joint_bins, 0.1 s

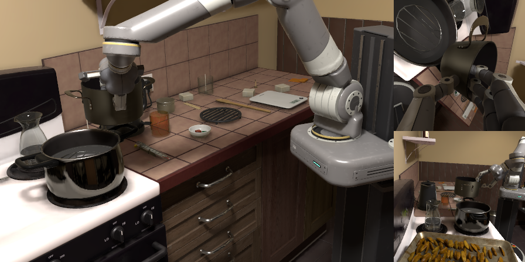R joints -17 27 -24 87 -62 80 79, 647 -207 1197, 2 -74 -68, -1 -68 74, 2, tips 0 -12 175, 30 22 178, 0 13 178, -30 21 178. Torso joints 784. Base. Camera 776 1063 1575, -26 -89 -37, -96 29 -5

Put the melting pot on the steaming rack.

126 130 132 125 127 122 126 0 128 128 128 128 128 128 128 128 128 128 128 128 127 128 128 128
